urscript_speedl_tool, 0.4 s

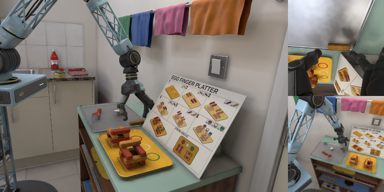R -25 361 941, 14 96 -24, 87 -1 48, 83, tips 0 -54 176, 30 125 157, 0 51 179, -30 122 159. Camera 1277, 1 27 96, 100 -5 0

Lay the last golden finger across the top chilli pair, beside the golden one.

speedl(in_tool([0.008, 0.010, 0.034, 0.00, 0.00, 0.00]), a=5)
rq_move(115)
set_thumb([0.000, 0.000, 0.000])
set_index([0.000, 0.000, 0.000])
set_middle([0.000, 0.000, 0.000])
set_ring([0.000, 0.000, 0.000])
